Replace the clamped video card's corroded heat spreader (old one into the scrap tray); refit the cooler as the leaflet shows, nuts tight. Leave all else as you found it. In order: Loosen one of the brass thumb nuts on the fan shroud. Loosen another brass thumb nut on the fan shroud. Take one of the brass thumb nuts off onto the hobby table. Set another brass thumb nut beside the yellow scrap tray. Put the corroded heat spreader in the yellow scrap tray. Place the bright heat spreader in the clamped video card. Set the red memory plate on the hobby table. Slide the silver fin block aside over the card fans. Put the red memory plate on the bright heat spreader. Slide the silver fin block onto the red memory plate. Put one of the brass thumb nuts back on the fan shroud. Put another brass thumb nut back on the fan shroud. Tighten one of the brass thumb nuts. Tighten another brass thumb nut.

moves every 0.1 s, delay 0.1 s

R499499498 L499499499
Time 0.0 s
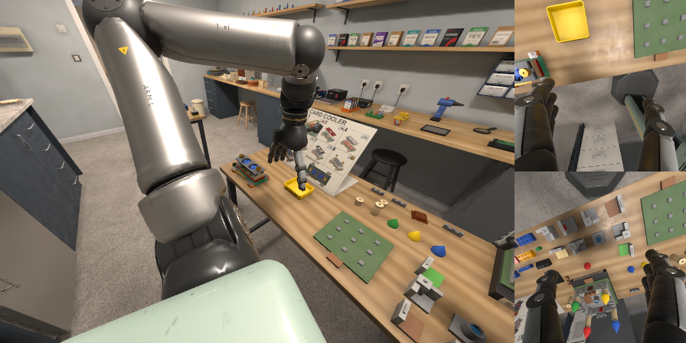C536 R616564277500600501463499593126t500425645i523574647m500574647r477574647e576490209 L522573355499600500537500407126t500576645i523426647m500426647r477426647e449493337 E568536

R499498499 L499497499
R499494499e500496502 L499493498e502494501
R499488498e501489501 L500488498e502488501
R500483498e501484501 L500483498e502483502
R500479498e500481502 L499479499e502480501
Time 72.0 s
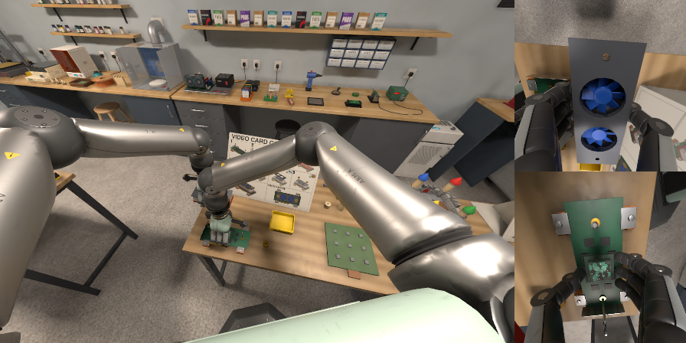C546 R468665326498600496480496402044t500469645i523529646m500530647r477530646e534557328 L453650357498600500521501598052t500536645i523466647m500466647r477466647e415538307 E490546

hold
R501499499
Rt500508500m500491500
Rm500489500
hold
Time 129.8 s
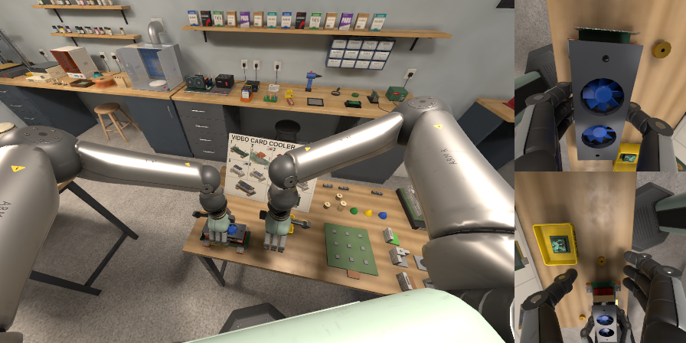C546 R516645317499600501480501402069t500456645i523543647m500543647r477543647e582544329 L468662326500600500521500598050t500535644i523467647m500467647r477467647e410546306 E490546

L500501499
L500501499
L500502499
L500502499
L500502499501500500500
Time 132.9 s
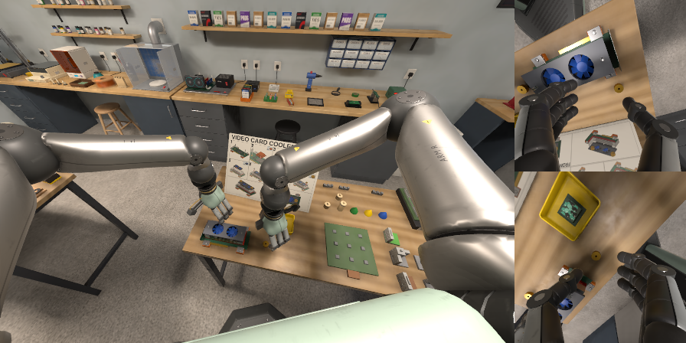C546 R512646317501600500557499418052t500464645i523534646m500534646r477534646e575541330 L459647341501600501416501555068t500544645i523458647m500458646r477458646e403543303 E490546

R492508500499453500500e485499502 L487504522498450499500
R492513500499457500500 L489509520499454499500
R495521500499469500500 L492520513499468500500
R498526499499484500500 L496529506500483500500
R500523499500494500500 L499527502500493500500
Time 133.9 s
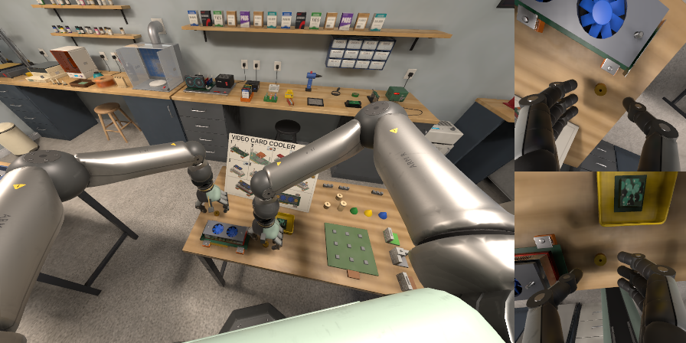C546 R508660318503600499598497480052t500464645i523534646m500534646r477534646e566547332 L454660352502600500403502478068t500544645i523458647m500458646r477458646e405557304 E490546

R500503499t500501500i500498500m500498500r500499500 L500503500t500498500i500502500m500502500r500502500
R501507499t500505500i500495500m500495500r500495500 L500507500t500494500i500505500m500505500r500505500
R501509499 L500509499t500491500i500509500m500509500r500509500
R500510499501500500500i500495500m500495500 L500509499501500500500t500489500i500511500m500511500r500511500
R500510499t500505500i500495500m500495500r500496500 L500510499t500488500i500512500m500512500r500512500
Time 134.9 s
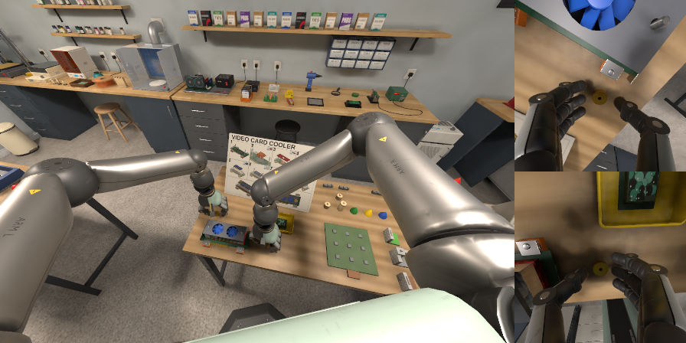C546 R508669318503600500598497480034t500472645i523524646m500524646r477526646e564553332 L454669352502600500403502478041t500530645i523472647m500471647r477471647e407562304 E490546

R500503499t500506499i500497500m500497500r500497500 L501503499t500490498i500504499m500505499r500505499
R501502499t500497502i500502501m500502501r500501501 Lt500499500i500501500m500501500r500501500
Rt500497501i500502500m500502500 Lt500498500i500502500m500502500r500501500
Lt500502501i500500501m500500501
hold
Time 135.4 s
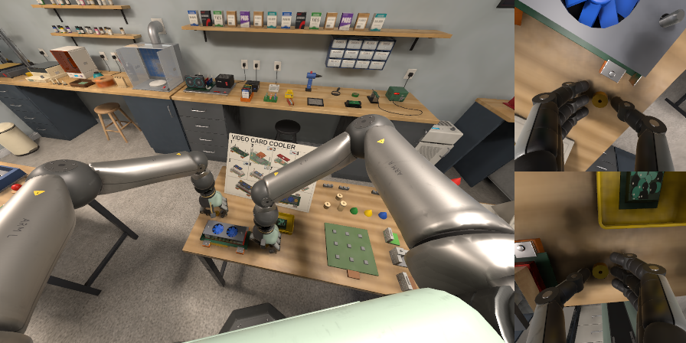C546 R508670318503600500598497480031t500475645i523524646m500524646r477525647e564555332 L454670352503600501403503478032t500525644i523476647m500476647r477475646e407563304 E490546

Ri500501500m500501500
Rt500502500i500499500m500499500r500498500 Lt500499500i500502499m500502499r500501500
Rt500505500i500496500m500496500r500495500 Lt500495500i500506499m500506499r500504500
R500499499500499500500r500495500
Rt500505500i500496500m500496500r500495500 Lr500504500
R500499499500500500500t500505500i500496500m500496500r500495500 Lt500496500i500504500m500504500r500504500
Ri500496500m500496500 Lt500496500i500504500m500499500r500504500
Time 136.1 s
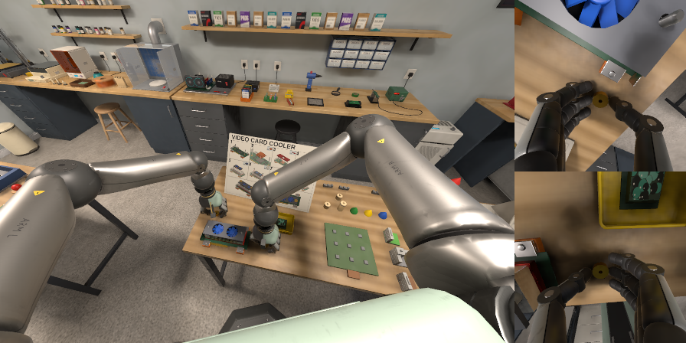C546 R508670318503600499598497480023t500480645i523520646m500520646r477519647e564555332 L454670352502600501403503478023t500521645i523481646m500481646r477480646e407563304 E490546

Rt500503499i500499500m500499500r500498499 Lt500499499i500499500m500501500r500499500
Rt500507497i500498499m500497499r500497499 Lt500494498i500501499m500503499r500501499
Rt500511495i500496498m500494498r500495498 Lt500490496i500503499m500507498r500503499
R500496499m500493498 L500496499t500489496m500508498r500505499
R500490499t500509497i500496499m500490497r500496499 L500490499i500504499m500509498r500505499
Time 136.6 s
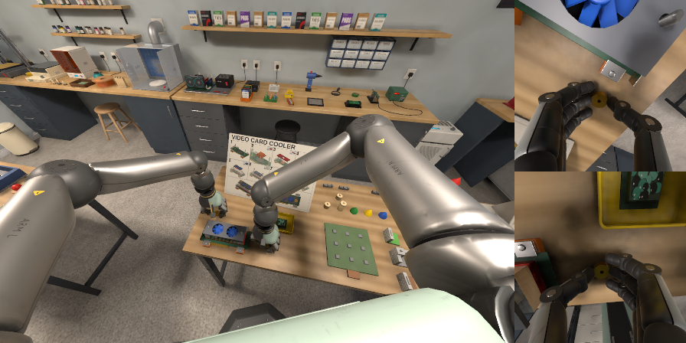C546 R508670318503600499598497480019t500484643i523515645m500521647r477513645e564554332 L454670352502600500403502478021t500517644i523485645m500479647r477484645e407563304 E490546

R500479499 L500480499i500503499m500511497e499488502
R500469499i500498500m500488496e505477501 L501472499m500512496r500503499e498483502
R500461499t500507498r500499500e505471499 L500463499t500494499i500501500r500501500e495480500
R497459500500497500500i500499500r500499500e503470498 L500460497500499500500t500498500i500498501m500510497r500498501e493478498
R486466502500483500500 L499465486500492500500t500499500m500509497r500497501e488481496
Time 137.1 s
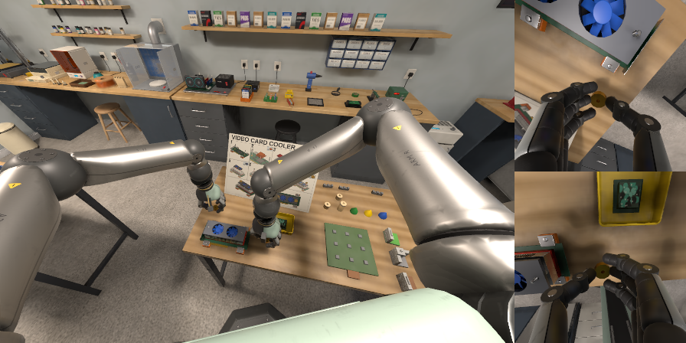C546 R507653318502600500598498482018t500485643i523512645m500521647r477511645e566542331 L454654352502600501403503477021t500517644i523487645m500479647r477487645e404554303 E490546

R473476505500468500500 L498472476500484500500m500508498
R463487507500458500500t500505499m500489497 L496484465499478500500e481487489
R461496507500454499500t500504499m500491497r500501500 L496495460499475500500t500496499e482493489
R466499507500459499500i500501500 L497500462499476500500t500494498i500501500m500508498r500501500e482503489
R471501505500466500500t500504499i500501501m500491498r500501501 L498502467500479500500t500492498e485505491
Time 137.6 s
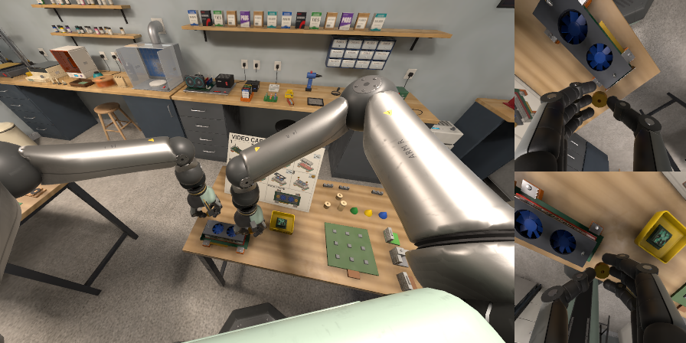C546 R490647322503600502585497552019t500484644i523512644m500521647r477511645e550535330 L452647334502600502419503442021t500519645i523485645m500480647r477485646e393549297 E490546

R483506503500478501500t500503499i500502501m500492498r500501501 L499506479500487500500t500491497i500502499m500509497r500502499e492507494
R494508501500490501500m500491498r500501501 L501507491499495500500m500510497r500502499
R500506499t500502500m500493498 Lt500496499i500499500m500509497r500499500
Rt500501500i500501501r500501500 L502500500t500498500i500498501m500508498
Ri500502501m500494498r500502500 L501500499500500500500
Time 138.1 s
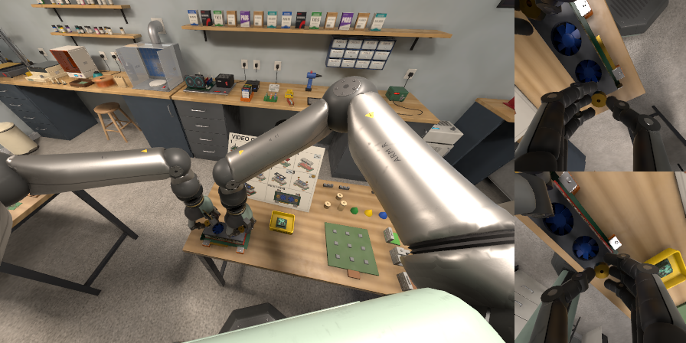C546 R485649323502600502573497569020t500483645i523514646m500520647r477512646e544535330 L452649329501600502427502432021t500518645i523486645m500480647r477485645e391550296 E490546

Rt500501500 Lt500497499
Rm500496499 Lt500495498
R501500498i500501500 L501500498
R502502497i500501500r500501500 L501501498t500496499
R502503497 L500502498
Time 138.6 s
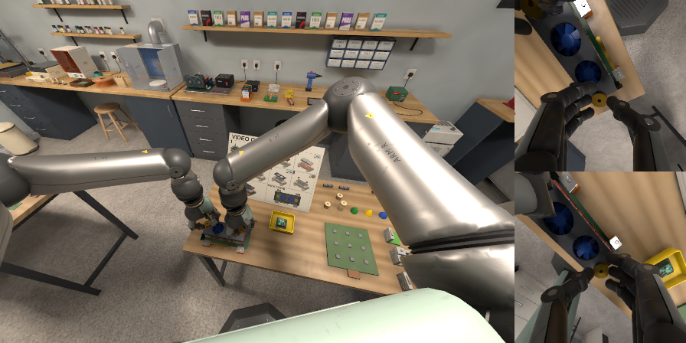C546 R485649323502600502573497569020t500482645i523515646m500520647r477514646e544536330 L452650329502600502427502432021t500519645i523485646m500480647r477485645e391551296 E490546

R501503498t500501499 L500503499
R501504499t500502499 L500504499
R501504499m500495499 L501504499
R501504499t500504498i500499499r500499500 L501504499
R501503499t500506498m500494498r500498500 L501503499
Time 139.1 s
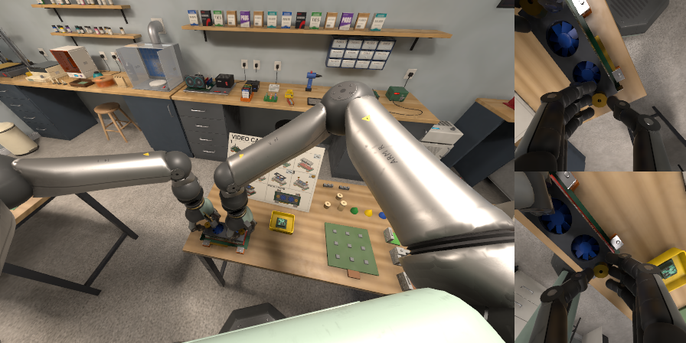C546 R485652322502600502573497569020t500482645i523516646m500519647r477515646e544537330 L452652328502600502427502432021t500519645i523485646m500480647r477485645e391552296 E490546

Ri500498500m500493498
hold
Ri500499500m500492498 Lt500495498i500501500m500508497r500501500
Rm500494498 Lt500494498
Rt500503499 L500500498500501500500t500492497i500502499m500509497r500502500
R501500499500505500500i500501500r500501500 L500500499500505500500t500491497i500502499m500510497r500502500
R500500499500511500500t500502499 L501499499500511500500m500511497
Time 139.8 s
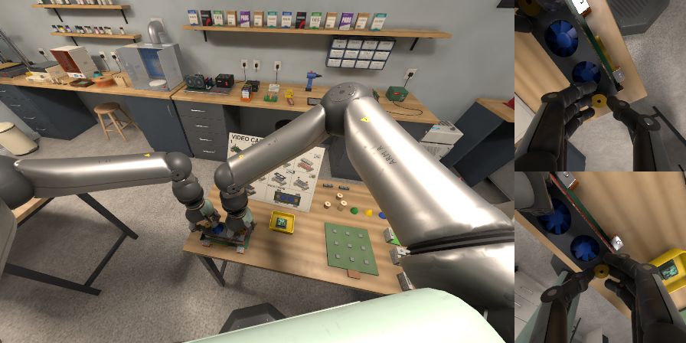C546 R485652322502600502573497568019t500483645i523514646m500520647r477513646e544538330 L451652328502600502426502433020t500518645i523486645m500480647r477486645e391552296 E490546

R500500500500522500500 L501499499501521500500i500502500
R500500500500533500500t500503499m500493498 L501500500501533500500i500501500
R499500500500545500500t500505499i500499500m500493498r500499500 L501500500500546500500t500493498e504490504
R499500500500554500500t500507498m500492497r500498499 L501499500500554500500
R500500500501558500500i500498499 L501500500500558500500t500494498i500499500m500510497
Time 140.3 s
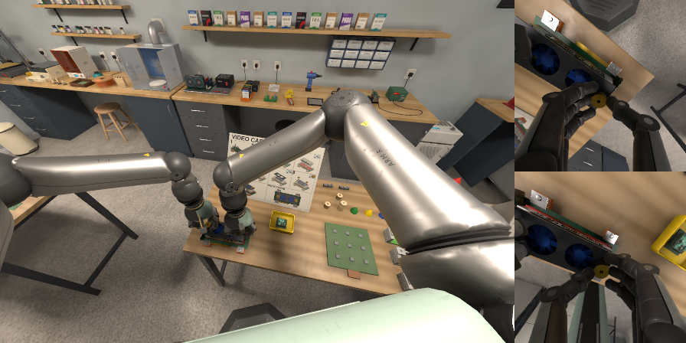C546 R485653323503600500597497525019t500483644i523515646m500520647r477514646e545542331 L451653329503600501403503476020t500518645i523488645m500480647r477487645e392550296 E490546

R500500500501558500500t500505499i500499500m500492498r500499500 L501500500500558500500t500494498m500509497r500499500
R500499501500559500500t500504499m500493498e507514501 L502499500500559500500t500495498e512487507
R501499501500559500500 L502499500500559500500
R502500500500559500500t500503499i500501500m500493498r500501500e507507501 L502500499501560500500m500509497
R502500500500558500500t500502499e505501501 L502500499501559500500t500493498m500510497r500501500
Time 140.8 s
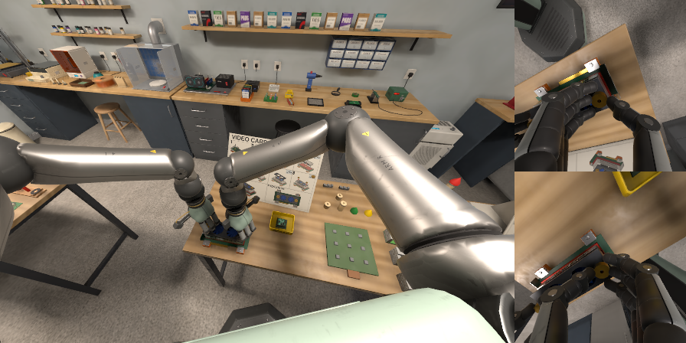C546 R484653323501600497558497418019t500483645i523513646m500520647r477512646e550551332 L452653329501600496443504582021t500518645i523487645m500480647r477486645e397543299 E490546

R501500500500559500500t500501500i500502501m500494499r500502501 L502499499500559500500t500491497i500501500m500510497
R501500500500558500500m500495499e507507500 L502500499500557500500t500490497i500502500m500511497r500502500e508494504
R502500500500559500500t500503499i500501500m500493498r500501500e506503500 L502500499500559500500e514486505
R502499499500558500500t500503499m500494499 L501499498500558500500t500491497i500501500
R502499499500558500500t500502500m500495499e508510500 L501499498500558500500t500493498m500510498e508494503
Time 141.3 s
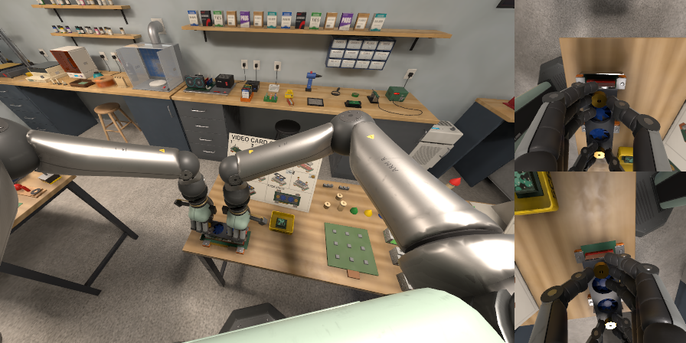C546 R485653324498600497463496407020t500482645i523515646m500519647r477514646e553553332 L452653329498600496538505592020t500518645i523488645m500480647r477488645e403537302 E490546

R502500499500558500500t500502499e503501500 L501500498501558500500t500494498i500499500m500509497r500499500e502501501
R501500498500559500500t500503499m500494498 L500500498501559500500t500496499i500498501m500508498r500498501e499501500
R501499498500558500500m500495498e503508500 L499499498500558500500t500497500i500497501r500497501e499501500
R501500498500558500500m500494498e500500500 L500500498500557500500t500497499m500507498e499503500
R501500498500556500500t500505498i500499500r500499500 L500500498500556500500t500497499r500498500
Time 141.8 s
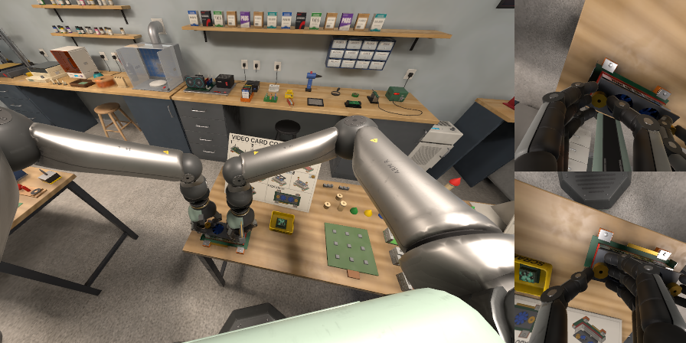C546 R486653324496600500400496502020t500482645i523515646m500519647r477514646e556555332 L452653329495600499600505497021t500519645i523487646m500480647r477486646e404535302 E490546

R500499497500556500500e497501500 L500500498500556500500t500498499i500498500m500506499r500498500
R500499497500554500500t500506498m500494498e495496500 L500499499500554500500m500505499
R500499498500537500500 L500499499500538500500t500497499i500499500m500506498
R500500498500516500500 Lt500496499i500501500m500507498r500501500
Lt500494498m500507498
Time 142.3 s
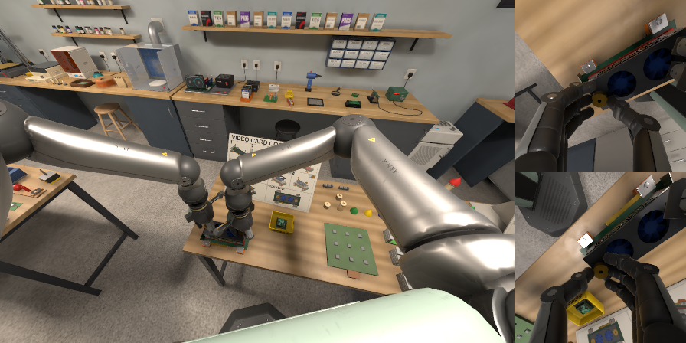C546 R486653323497600502436496577019t500482645i523514646m500519647r477513646e554556332 L451654328496600502563504423020t500519645i523485646m500481647r477484646e406531302 E490546

L501499499500500499500i500502500m500507498
R500499499t500504499 Lm500508498r500502500
Lm500507499r500501500
Lt500496499m500506498
Rt500504499i500501500 Lt500497499i500499500m500506498r500499500
R500500499500498500500t500502499m500496499 L501499499500498501500t500498499m500504499
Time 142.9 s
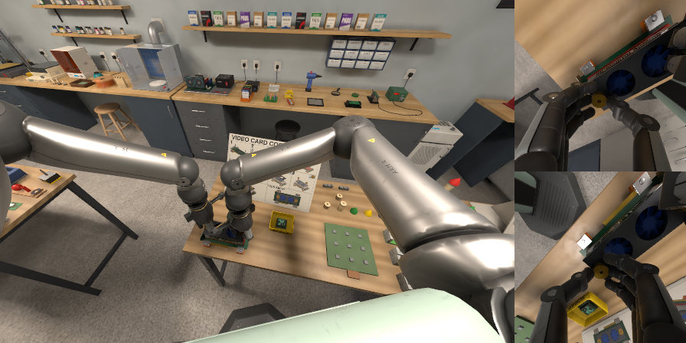C546 R486653323497600502437496577019t500482645i523514646m500519647r477513646e554556332 L452653328497600502563504423019t500518645i523487646m500481647r477486646e405531302 E490546

R500500499500494500500t500501500i500500501m500499500 L501499499500494500500t500499500i500499500m500501500r500499500
R500499499501486500500t500499500i500501500m500501500r500501500 L501499499500486500500t500501500m500499500
R500499499501475500500e498493500 L501500500500475500500
R500500499500463500500t500499500m500501500r500502500 L501500500500463500500t500501500i500499500m500499500r500499500
R500500500500452500500t500499500i500502500m500501500r500502500 L500500500500452500500t500502500i500498500r500498500
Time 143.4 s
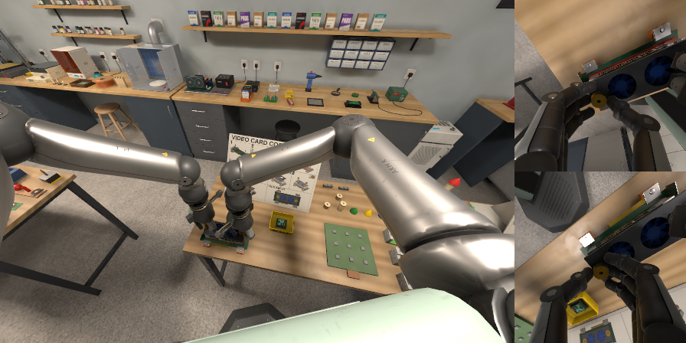C546 R486654323497600503421496561022t500481645i523515646m500521647r477513646e554555332 L452654329496600502579504438022t500519645i523486646m500479647r477485646e405533302 E490546

R500499500500444500500t500496500i500504500m500505500r500505500e499486501 L500500500500445500500t500504500i500495500m500496500r500495500
R500499500500442500500t500494499i500506500r500507500 L500499500500442501500t500506499i500493500m500496499r500493500
R500499500500442500500i500506501m500503500r500507501e494485499 L500499499500442501500t500504499m500498499e496514500
R500498500500441500500t500497500m500500499 L501498500500441500500i500496501
R501499500500442500500t500499500m500498500 L501500499500442500500t500501500m500501500
